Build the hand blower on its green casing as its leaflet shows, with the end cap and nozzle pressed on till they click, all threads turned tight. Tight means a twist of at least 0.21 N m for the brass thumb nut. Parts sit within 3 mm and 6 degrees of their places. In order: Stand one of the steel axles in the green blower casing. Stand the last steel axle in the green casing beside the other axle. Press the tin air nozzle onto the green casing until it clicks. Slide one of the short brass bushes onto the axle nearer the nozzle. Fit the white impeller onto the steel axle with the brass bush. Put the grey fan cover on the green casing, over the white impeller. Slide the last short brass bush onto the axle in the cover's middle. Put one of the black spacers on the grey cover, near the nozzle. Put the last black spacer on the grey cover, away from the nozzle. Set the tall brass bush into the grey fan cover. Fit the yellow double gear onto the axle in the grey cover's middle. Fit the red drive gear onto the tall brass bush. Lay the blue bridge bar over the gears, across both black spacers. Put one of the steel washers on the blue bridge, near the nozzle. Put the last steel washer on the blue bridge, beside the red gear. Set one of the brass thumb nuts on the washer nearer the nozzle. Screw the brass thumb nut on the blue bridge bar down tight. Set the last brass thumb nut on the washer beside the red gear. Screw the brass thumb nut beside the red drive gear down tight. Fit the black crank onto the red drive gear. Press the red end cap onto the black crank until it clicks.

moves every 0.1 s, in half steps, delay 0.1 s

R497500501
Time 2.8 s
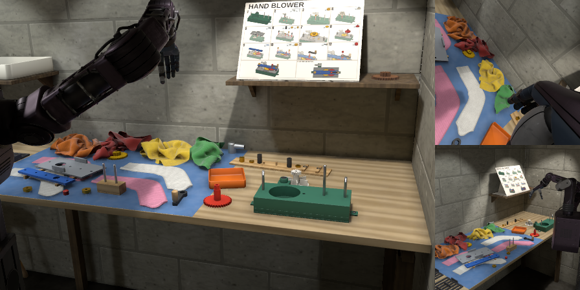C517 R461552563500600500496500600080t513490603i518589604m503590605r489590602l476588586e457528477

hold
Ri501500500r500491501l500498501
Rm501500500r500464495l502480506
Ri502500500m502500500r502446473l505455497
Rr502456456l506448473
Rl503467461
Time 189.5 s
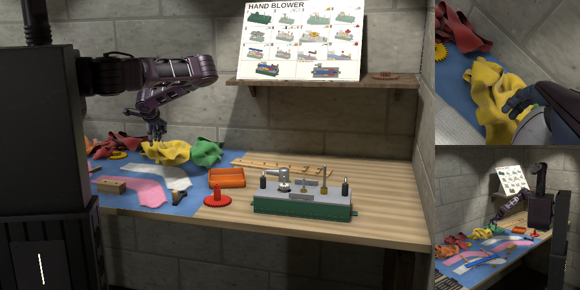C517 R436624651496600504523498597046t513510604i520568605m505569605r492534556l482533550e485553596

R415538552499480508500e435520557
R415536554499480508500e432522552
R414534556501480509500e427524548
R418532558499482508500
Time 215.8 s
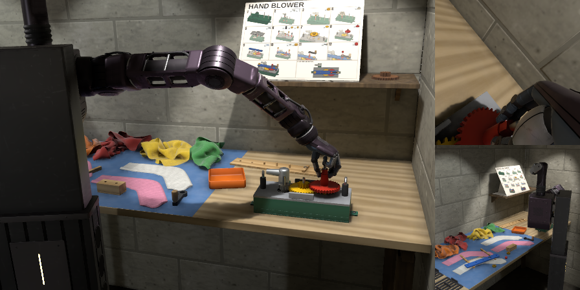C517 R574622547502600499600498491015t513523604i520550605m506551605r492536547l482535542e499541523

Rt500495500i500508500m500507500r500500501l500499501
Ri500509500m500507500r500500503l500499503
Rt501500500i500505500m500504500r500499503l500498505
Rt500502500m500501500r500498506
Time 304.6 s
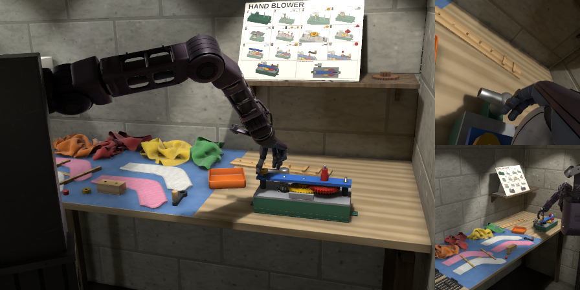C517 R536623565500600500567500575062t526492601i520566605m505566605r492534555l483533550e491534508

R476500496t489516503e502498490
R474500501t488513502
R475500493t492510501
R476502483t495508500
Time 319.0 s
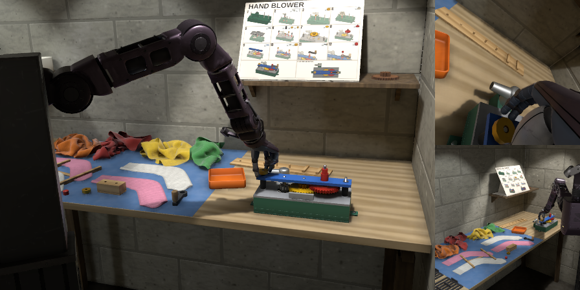C517 R530624561500600500567500574040t513513604i520566605m505566605r492534555l483533550e486524521

R497500501500504500500t500505500i500495500m500495500
R497500501500504500500i500495500
R497500501500504500500t500504500i500495500m500495500
R496498501500504500500t500504500i500495500m500495500
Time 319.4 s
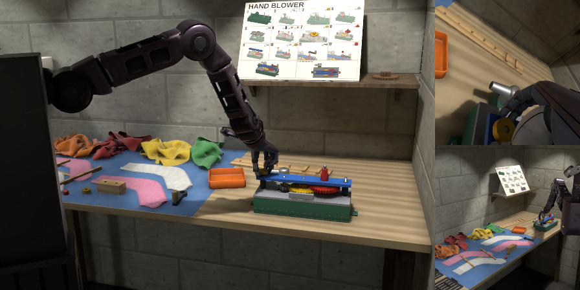C517 R530624561500600500569500572031t513517604i520561605m505562605r492534555l483533550e485524522

R496498501500506500500i500495500m500495500
R497498501500506500500t500504500i500495500m499500500
R498500499500506500500t500499500i500495500m500501500
R496498499500518500500t501512498i499495499m500494498r500500499l500500499
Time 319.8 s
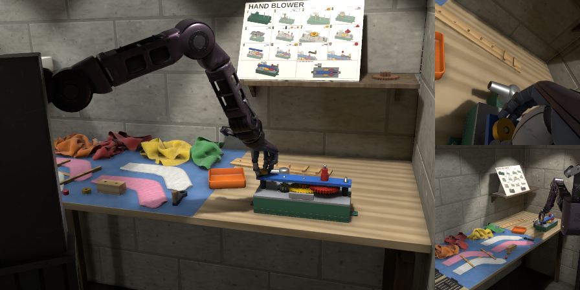C517 R530624561500600500572500570026t512519605i520556606m505559605r492534555l483533550e484524524

R496498499500530500500t503524492i498489496m500487495r500500497l500500498
R496500499498536499500t502522493i498490496m500489496e469500563
R498498499500538500500t503521493i498489496m499489496l501500498
R499498497500538500500t503522492i498489496m499488496r500500498l501500498e465508562
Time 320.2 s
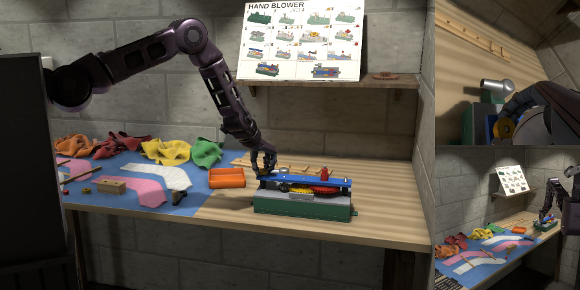C517 R530624561500600500585500552021t512522604i520555605m506558605r492534553l482533548e480523534

R499498497500536500500t505525491i498488496m499486495r499500498
R499498496498536499500t506528489i498487496m499485494r499500498l500500498
R498498495500538500500t507530487i497485495m499483493r500500498l500500498
R498498495500538500500t508530486r500500498
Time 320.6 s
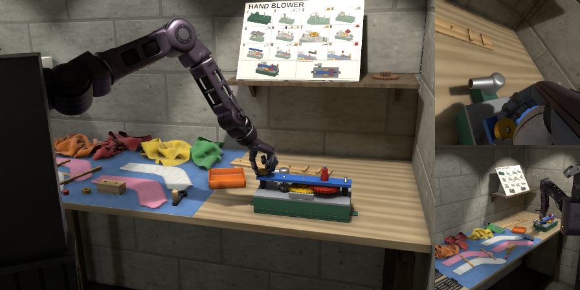C517 R530624562500600500596500527019t510524604i521553605m505558605r492534551l483533546e472524546

R498498493498538499500m499482492r500501498l500500498
R498498493498538499500r500501498
R497498490500538500500
R497498490500540500500
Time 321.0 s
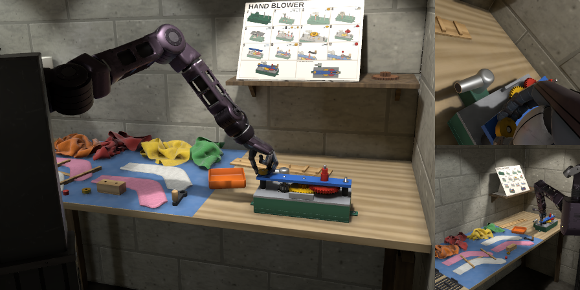C517 R530624562500600500600500500018t510525603i520553605m504559605r492535548l482533544e464528556

R497498490498540499500
R497498490497538501500t509528487i497485494r499501499l500501500
R495498490499536502500
R496498488500524500500
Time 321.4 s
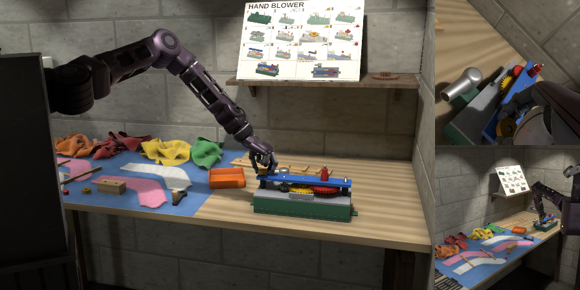C517 R530624563500600500596500473018t510526603i520553605m504560605r491535548l482533544e460532560

Ri497486494m500479491r500501499l500501499
R494498487499504502500
hold
hold
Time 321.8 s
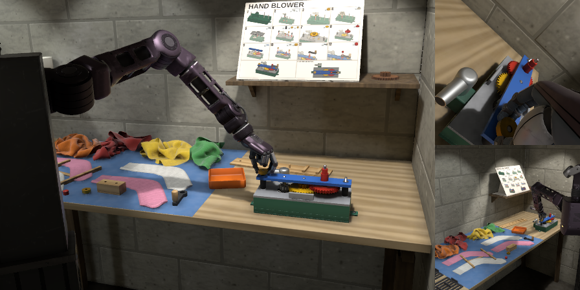C517 R530624562501600501594499467018t510525603i520553605m506560605r491536547l482534543e460532561

R495498490497500501500t508521492i498489496m499484494
R497498490497496501500t503507498i499496499m499494498
R497498490499492502500t500499500i500501500m500501500
R497498490500492500500t500497500i500503500m500503500
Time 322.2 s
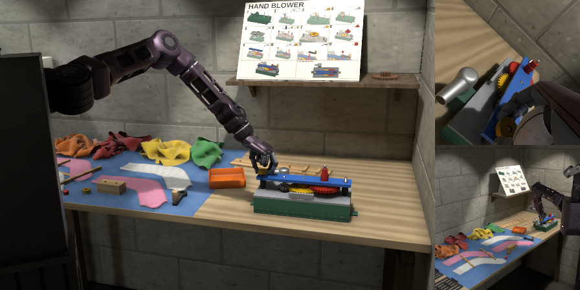C517 R530624562500600500595500470020t510524603i521554605m506560605r491536547l482535543e460532561

R497498490500492500500t500495500i500505500m500505500
R498498495500490500500t501488501i500510500m500509500r500499504l500500502
R499496497500484500500t502490501i499510500m500506500r500499503l500499503
R501496498500470500500t502494501i498508500m500501500r500498506l501498505
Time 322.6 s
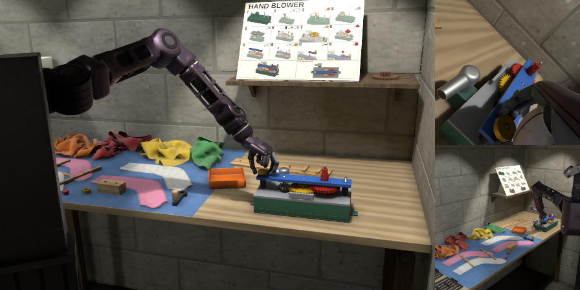C517 R530624561500600500597500477036t510516604i521562605m506567605r491535548l481534544e460532560

R500498500500440500500i499502500m499497500r500500503l500499503e519492483
R498500499500412500500t501500500r500500503
R494500498499400502500i500498500r500500502l500500501e549488454
R499496497500396500500l501499502e575476416
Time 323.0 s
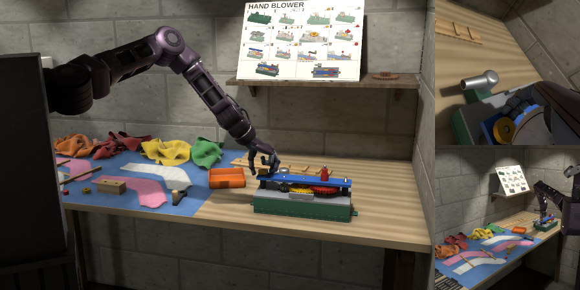C517 R530624561500600500596500527040t512513604i520567605m505566605r492535553l481533547e463530557

R501498498502394501500r500500502
R498502499502396501500r500500501l501500501
R496500501501394498500l500501501
R496500501500404500500t500505500i500495500m500495500r500499501
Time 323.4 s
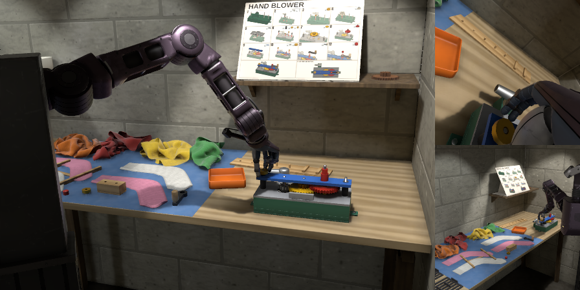C517 R530624561500600500557500582040t512513604i520566605m505566605r492534555l482532549e477528542

R497500497499440502500
R499498496500484500500m500495500
Rt500504500i500496500m500495500
R496498501500504500500t500504500i500496500m501500500
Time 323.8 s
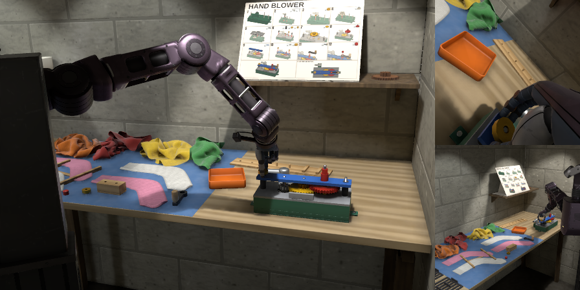C517 R530624561500600500516500599030t512518604i520561605m505561605r492534556l482533550e481534537

R497498501500506500500t500504500i500496500
R499498502500506500500t500504500i500496500m500503500
R497498501500504500500t500499500i500496500
R497498501501506498500i500496500
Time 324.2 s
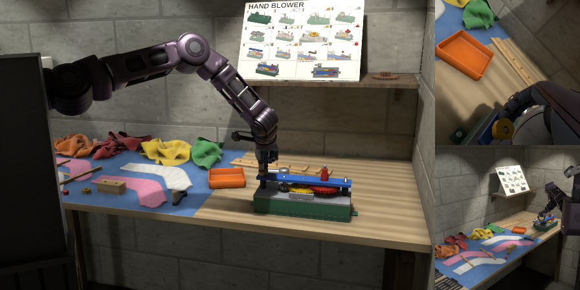C517 R530624561500600500519500598026t512520605i520556605m506561606r492534556l482533550e481533537

R498500499501518498500t501506499i500499500m500497499
R498500499500532500500t502517496i499496499m500492498r500500498l500500498
R498498499500536500500t502520495i499495498m500491498l501500498e489488513
R498498499500536500500t503519495i499492498m500493498r500500497
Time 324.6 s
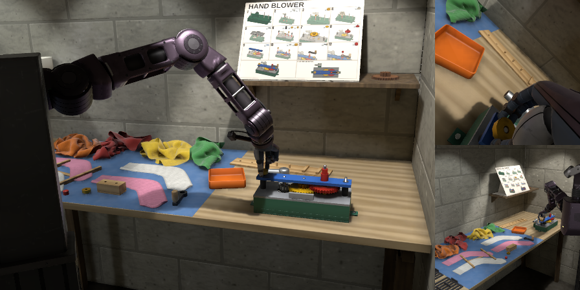C517 R530624561500600500536500593022t511521604i520555605m505558605r492534555l482533549e480531538

R500498500500538500500t504521493i498490497m500492497l501500498
R500498500500538500500t506524491i498489496m499490496r500500498
R500498500500538500500t508528489i497488495m499488495r500500498l500500498
R501498498500538500500t510530487i497486494m499487494r500500498l500500498
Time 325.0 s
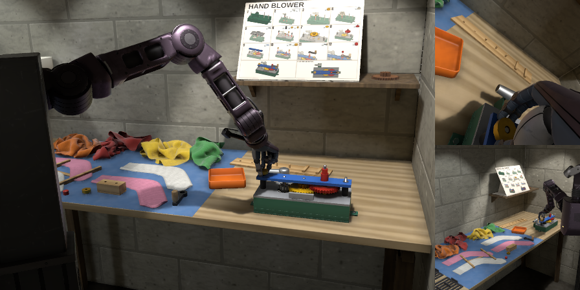C517 R530624561500600500559500580021t507523604i521554605m505558605r492533552l483533547e478528541

R501498498500538500500t512533485i497484494m500486494r500500498
R498498499498538499500t513532485r500500498l500500498
R498498499499538497500t515532486i496483494r500500498
R498498499501538498500t516532485r500501498l500501498
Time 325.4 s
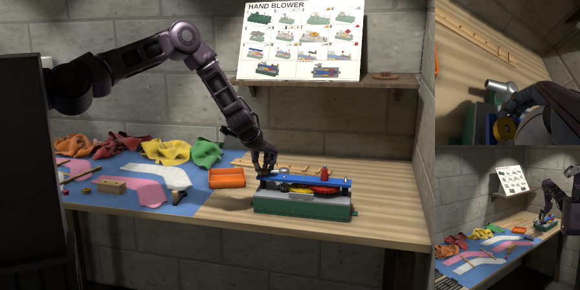C517 R530624561500600500579500561018t504524603i522553605m506557604r492533550l482533545e475526543

R498498499500538500500
R499498497500536500500t519532484m498486494
R497498497498522499500
Rt522532484i496484493r500501499l500501500
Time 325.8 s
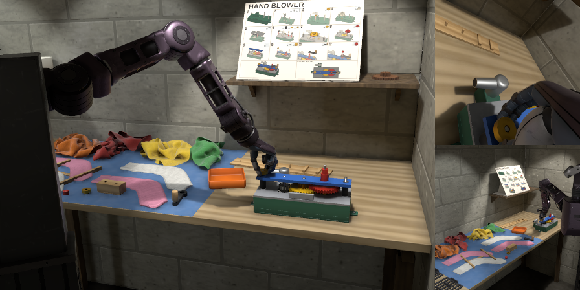C517 R530624561500600501592499539018t503525603i521554605m506558604r492534548l482534543e471526549

R499498497500504500500
hold
hold
R498498499500498500500t514525491i497486495m499489496r500501500
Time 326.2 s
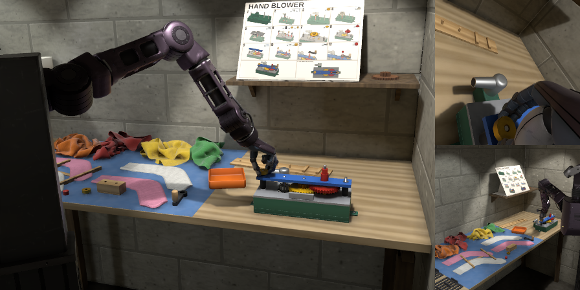C517 R530624561500600500592499538019t505525603i520555605m505558604r492535547l482535543e470526550

R497498501500494500500t506509499i499495499m500496499
R497498501500494500500t500499500i500501500m500501500r500499500
R498498499500494500500t501497500i500503500m500503500r500499500
R498498499500492500500t501496500i500505500m500505500
